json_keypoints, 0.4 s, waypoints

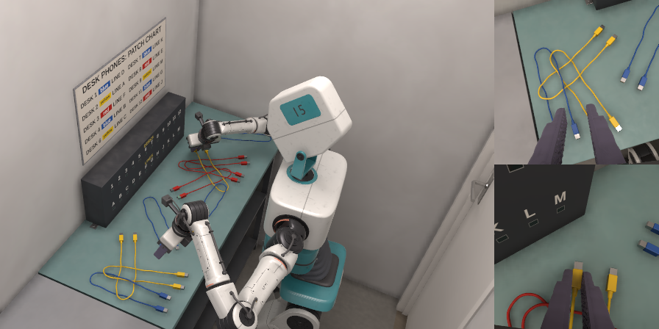R 560 -323 43, 39 -41 -82, -73 -69 0, 13. L 399 348 206, 40 -8 -91, -21 -98 -1, 28. Camera -20 1265 1472, 16 -73 -66, -94 -31 12
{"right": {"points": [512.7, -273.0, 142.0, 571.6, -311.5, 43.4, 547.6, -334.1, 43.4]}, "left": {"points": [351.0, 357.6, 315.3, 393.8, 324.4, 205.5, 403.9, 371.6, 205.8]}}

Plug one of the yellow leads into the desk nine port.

{"right": {"points": [520.4, -245.1, 210.8, 588.8, -262.8, 113.3, 581.2, -281.5, 113.5]}, "left": {"points": [350.7, 357.8, 316.0, 393.5, 324.6, 206.2, 403.6, 371.8, 206.5]}}
